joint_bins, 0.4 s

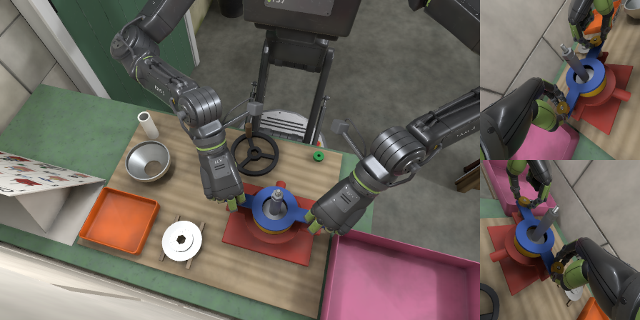R joints 64 27 -63 94 52 -70 24, 551 -39 146, 0 1 -100, 82 57 0, 18, tips 17 29 124, 25 62 125, 5 63 126, -10 42 56, -22 42 51. L joints 87 48 -95 96 76 -47 19, 553 162 147, 0 0 -100, -81 58 0, 19, tips 13 -29 124, 25 -63 125, 6 -62 124, -10 -42 56, -22 -41 51. Torso joints 456. Base. Camera 778 65 787, -43 -15 -89, -27 96 -3

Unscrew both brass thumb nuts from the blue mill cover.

128 128 128 128 128 128 128 74 128 97 140 130 145 133 128 147 136 128 127 128 128 128 128 128 128 128 128 128 128 128 74 123 157 138 131 112 132 128 113 134 129 129 128 128 128 128 128 128 128 128
